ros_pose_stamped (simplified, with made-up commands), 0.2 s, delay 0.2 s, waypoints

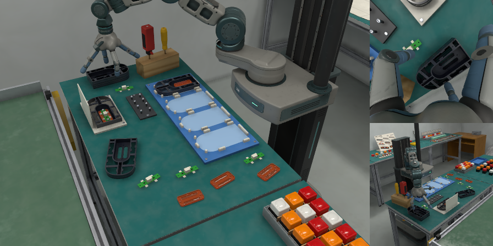R 538 -442 882, 0 1 -100, 3 -100 -1, 107, tips 0 -63 157, 124 0 138, 0 63 158, -124 0 138. Base. Camera 913 941 1675, -37 -69 -62, -88 47 -1
pose: {position: {x: 0.5378, y: -0.4425, z: 0.8819}, orientation: {x: -1.000, y: -0.016, z: 0.002, w: 0.004}}
gripper: {position: 0.1074}
thumb: {thumb_x: 0.0000, thumb_y: -0.0633, thumb_z: 0.1573}
index: {index_x: 0.1239, index_y: 0.0000, index_z: 0.1380}
middle: {middle_x: 0.0000, middle_y: 0.0632, middle_z: 0.1577}
ring: {ring_x: -0.1240, ring_y: 0.0000, ring_z: 0.1382}
base: {forward: 0.0000, left: 0.0000, turn_left: 0.000}

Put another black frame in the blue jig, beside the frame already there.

pose: {position: {x: 0.5511, y: -0.4768, z: 0.8759}, orientation: {x: -1.000, y: -0.018, z: -0.001, w: -0.001}}
gripper: {position: 0.1084}
thumb: {thumb_x: 0.0000, thumb_y: -0.0635, thumb_z: 0.1573}
index: {index_x: 0.1222, index_y: 0.0000, index_z: 0.1394}
middle: {middle_x: 0.0000, middle_y: 0.0643, middle_z: 0.1576}
ring: {ring_x: -0.1237, ring_y: 0.0000, ring_z: 0.1386}
